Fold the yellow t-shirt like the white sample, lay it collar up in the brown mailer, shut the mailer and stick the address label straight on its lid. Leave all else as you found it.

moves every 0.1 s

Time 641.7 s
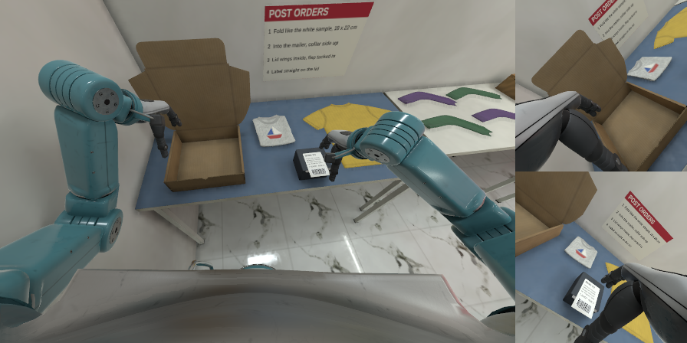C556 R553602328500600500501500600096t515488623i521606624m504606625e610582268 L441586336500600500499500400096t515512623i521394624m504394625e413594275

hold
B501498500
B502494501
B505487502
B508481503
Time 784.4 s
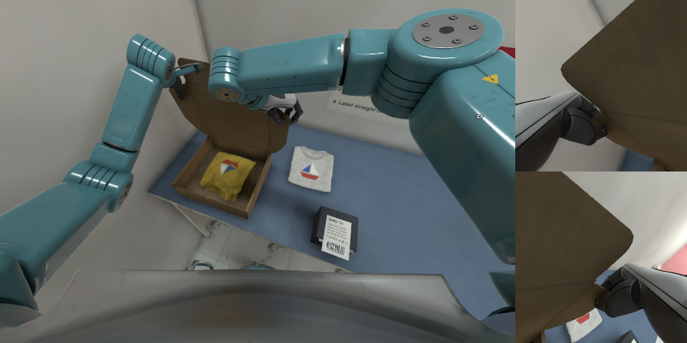C556 R517584349512597519595483527001t514549622i521558625m504572624e552528307 L438584379503597523554517417001t513450622i521441624m503427625e420579293

R495500500501499503500 L506499499499502498500
R494500500 Lt513485492
R495500500500498502500t512515493i499482492 L506500498500501498500
hold
hold
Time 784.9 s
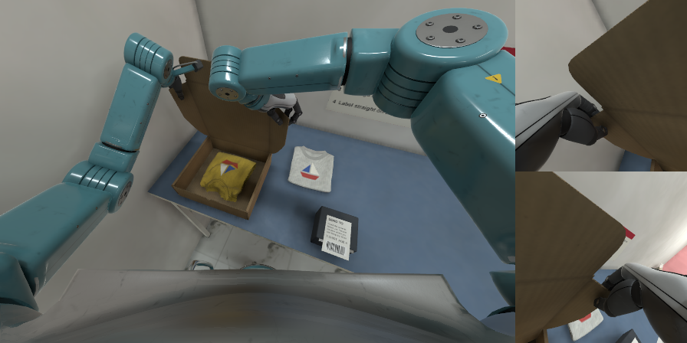C556 R517584349510598520595484528000t515549622i521559625m504570623e553528307 L439584379505597523554516417000t513450621i521440624m503428624e420579293

hold
hold
R496501501 L506500499499502499500
R496501501501498502500 L506500499499502498500
Re500494499 L506500499499502498500t513486493i499516494m500509498
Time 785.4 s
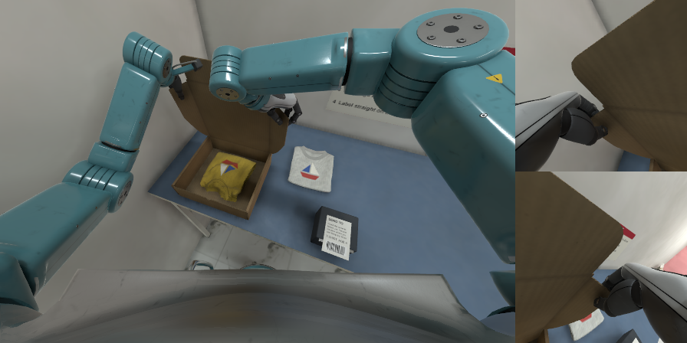C556 R517584349509597520595485528000t515550622i521559625m504569623e553528307 L439584379506597522553515417000t514450621i521440624m503429624e420579293

R496500501501498502500t511514493i499480491m500496499 L506501499499502498500
R495500501501498502500e497493499 L505501499499502498500
R495501502501498503500e497492499 L506501499499502498500
R495501502e498491498 L506500499499502498500
R495500502501498502500i496479491e498495499 L506500499499503498500i500518492m501505498
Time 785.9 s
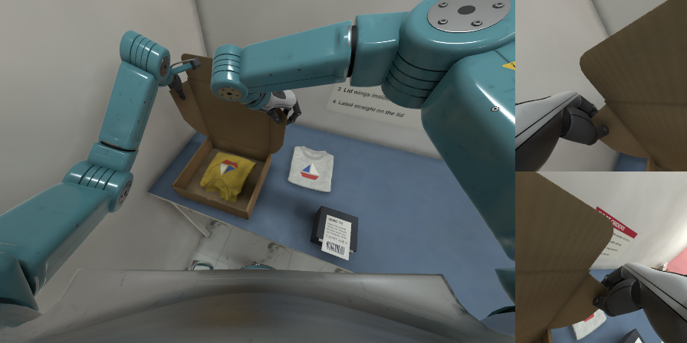C556 R516584350507597522595487529000t517549622i525559625m504568623e553524306 L439584379509597521552513416000t516450622i520439625m503432624e420579293

R495501502501497503500e500497500 L505501500499503498500
R495501501i494478490m500498500 L505501499499502497500
R494500501501497503500 L506501499499502497500t507487494
R494500502501497503500t505514493i491477489m500499500 L507500500499503497500
R495500502501497503500i496477489 L507500500499503497500
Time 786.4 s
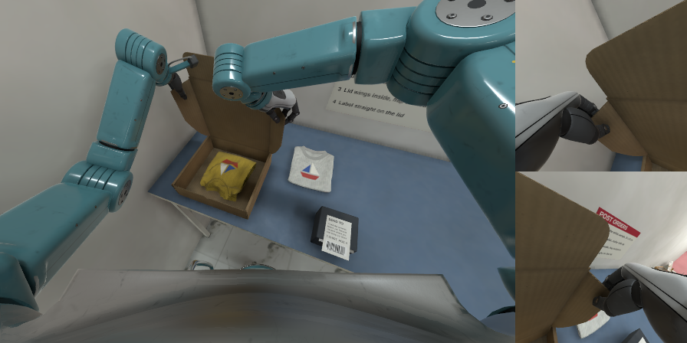C556 R515584350503597524595490531000t517549622i521561625m504567623e554522306 L440583379513597519551510415000t519450622i521438625m504433623e420579293

R495500502501497503500t508513494i498478490 L507500500499503497500t505487494i499520492m500502500
R496500502501498503500i500479491 L507500500499503497500
R496500502501498503500
R496501502501498503500 L506500500500502498500
R496501502501498503500t505514493i503480492 L507500499500503497500
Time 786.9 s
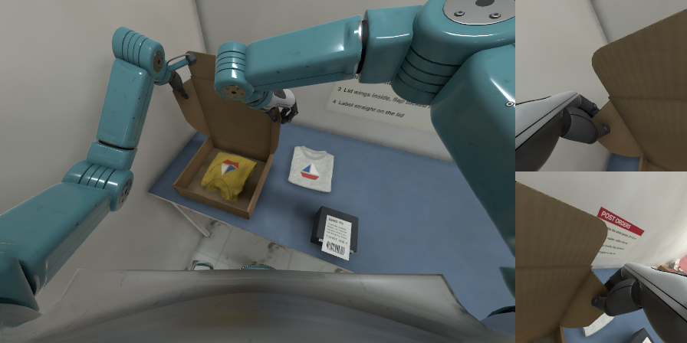C556 R514583351498597525594493533000t520548623i517560625m504567623e556522306 L441583379517597518550508414000t519450622i523438625m504434623e420579293

R496501502501498502500 L507500499499503497500
R496501503501498502500t502514493 Lt503487493i497521491
R496500503501498502500t499514494i499479491 L506500500499502498500
R497500502501498503500 L507500500499503497500
R496500502501498503500t496514493i497480491 Lm501500500
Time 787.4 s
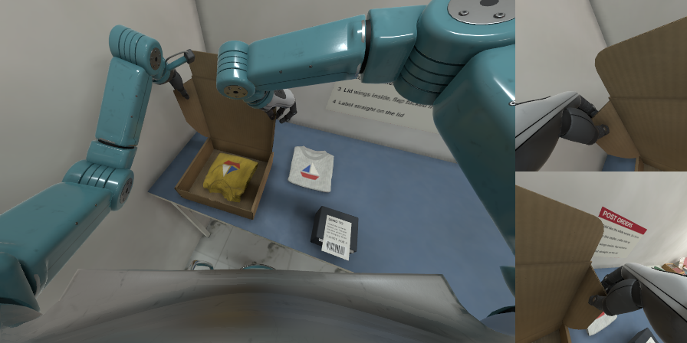C556 R513583351495596527594496534002t525547623i525559625m504567623e557522306 L443583379521596516548504413000t517450622i518438625m504434623e420579293

R495500502501497503500 L506501500500503497500
R495500502 L507501500
R496500502501497502500 L506500499499502498500t504489495i502520492m500502500
L506500500499502498500
Rt494515493 L505500500
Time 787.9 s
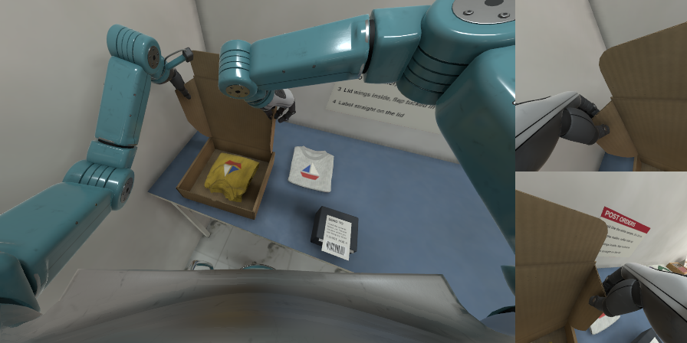C556 R512583352492596527593497535002t524546623i521559625m504567623e558522306 L444583379524596516547502412000t518450622i522438625m504435624e421579293

hold
hold
Rt493515493i499481492 L505501499500497499500
L505501499500494499500t501488494i498520491m500502499
Rt492515493 L506500498500492499500
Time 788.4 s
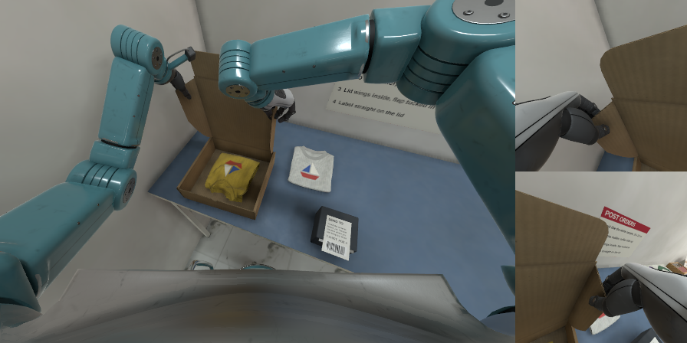C556 R512583352492596527593498535002t524546623i521559625m504567623e558522306 L444583378524596517553502415000t517450622i522439625m504435624e422579293

L506500498499492499500
Rt491515493 L506500498499492498500
L506500498499492498500
Rt490515493 L506500498500492498500
L507500498500492499500t502489495
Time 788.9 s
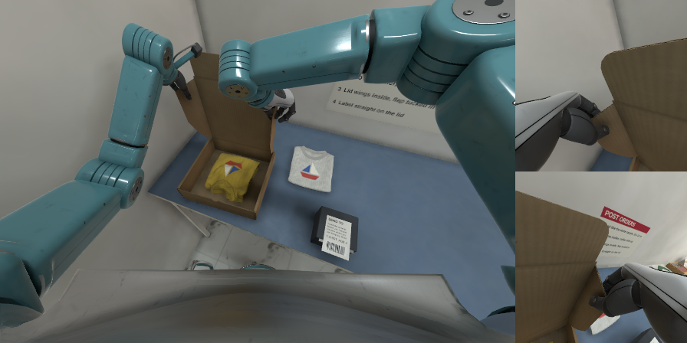C556 R512583352492596527594497535002t523546623i521560625m504567623e558522306 L445583378522595520567500426000t516450622i522439624m504434624e425579294

L507500497499494498500
Rt489515493 L507500497499496498500
L507500497499497498500
L507500497499497498500
L508500497499497498500
